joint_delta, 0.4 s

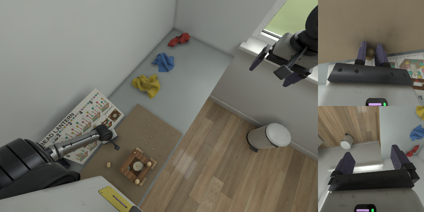R joints 97 23 -86 75 95 -98 53, 611 -109 1448, 0 0 -100, 0 100 0, 94. L joints -30 35 -15 93 30 -55 82, 147 371 855, -2 -6 -100, -92 38 0, 24. Torso joints 746. Base. Camera 207 32 1790, 31 21 -92, 56 -83 0

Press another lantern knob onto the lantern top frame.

L448552526614610448514492 B500500500
